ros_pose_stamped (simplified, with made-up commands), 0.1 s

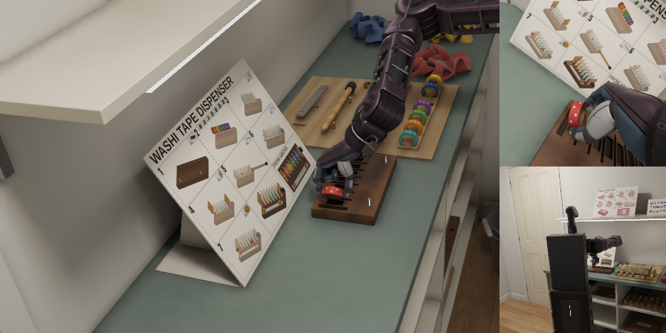R 546 -47 51, 4 15 -99, 97 -26 0, 22, tips 12 15 104, 12 62 105, 5 38 55, -8 36 48, -18 35 44. Base. Camera 488 992 785, 18 -83 -53, -98 -12 -14
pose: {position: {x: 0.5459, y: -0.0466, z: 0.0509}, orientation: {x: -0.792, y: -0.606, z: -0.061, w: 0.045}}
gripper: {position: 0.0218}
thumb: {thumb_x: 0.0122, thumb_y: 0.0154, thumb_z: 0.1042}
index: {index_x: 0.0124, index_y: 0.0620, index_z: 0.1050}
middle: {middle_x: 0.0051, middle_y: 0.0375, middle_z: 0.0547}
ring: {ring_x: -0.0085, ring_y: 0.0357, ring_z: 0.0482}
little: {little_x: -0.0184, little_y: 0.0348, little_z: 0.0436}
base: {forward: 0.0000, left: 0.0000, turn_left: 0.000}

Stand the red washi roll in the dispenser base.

pose: {position: {x: 0.5469, y: -0.0445, z: 0.0492}, orientation: {x: -0.791, y: -0.605, z: -0.073, w: 0.055}}
gripper: {position: 0.0067}
thumb: {thumb_x: 0.0124, thumb_y: 0.0222, thumb_z: 0.1033}
index: {index_x: 0.0131, index_y: 0.0556, index_z: 0.1041}
middle: {middle_x: 0.0051, middle_y: 0.0375, middle_z: 0.0548}
ring: {ring_x: -0.0086, ring_y: 0.0356, ring_z: 0.0478}
little: {little_x: -0.0181, little_y: 0.0348, little_z: 0.0436}
